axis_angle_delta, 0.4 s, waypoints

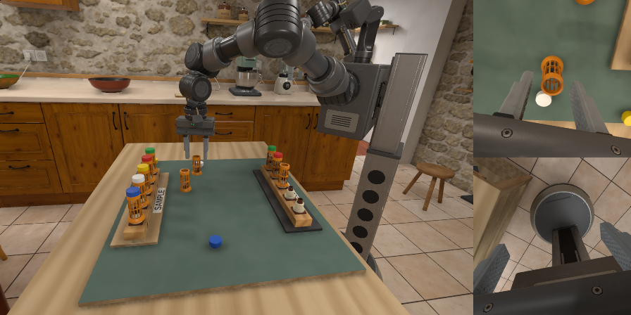R 317 14 1144, 0 0 -100, 0 -100 0, 110. L 360 633 924, 0 0 -100, 82 57 0, 45. Base. Camera -153 1160 1222, 52 -76 -38, -82 -58 5

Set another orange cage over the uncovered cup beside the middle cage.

right position: 0.0 0.0 0.0
left position: 0.0 0.1 -1.5
base: 0.0 0.0 0.0
